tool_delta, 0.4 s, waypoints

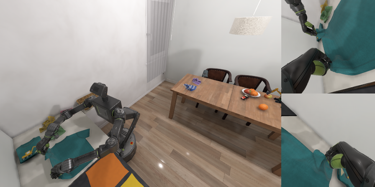R -853 915 449, -12 98 -15, -52 -19 -83, 0, tips 17 56 117, 22 60 127, 4 51 123, -12 50 122, -28 52 109. L -640 941 291, -31 88 -36, 82 5 -57, 0, tips 14 -51 120, 23 -60 127, 4 -50 123, -13 -48 122, -28 -50 110. Base. Camera 1774, -2 58 81, 100 4 0

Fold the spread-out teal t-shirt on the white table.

R501496498500500500500t503520486i497473488m501493496r500500500l500500500 L502501498500499500500t506473483i497528487m501506496r500500500l500500500
